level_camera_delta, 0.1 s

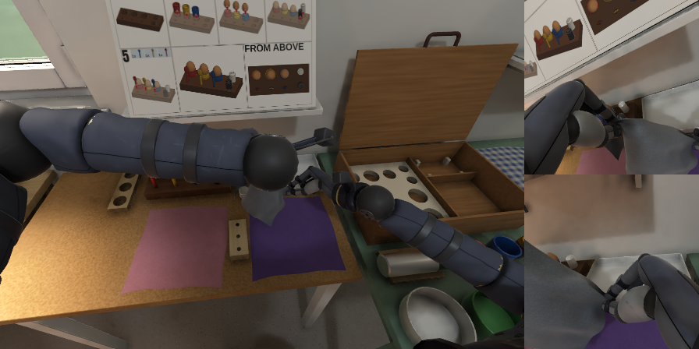R 76 485 412, -78 62 8, 2 -11 99, 0, tips 14 39 125, 17 52 126, 6 45 63, -10 43 56, -22 41 51. L -21 353 375, -2 95 32, 40 30 -86, 0, tips 14 -40 125, 16 -53 126, 6 -45 63, -10 -43 56, -22 -42 51. Base. Head -12 46. Camera 616, 0 72 69, 100 0 0

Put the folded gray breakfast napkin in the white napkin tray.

R512498503501500492500t504524490i505477490m500500501r500500500l501499501 L498507502499504498501t505468485i507532483m500500501r500500500l500500500
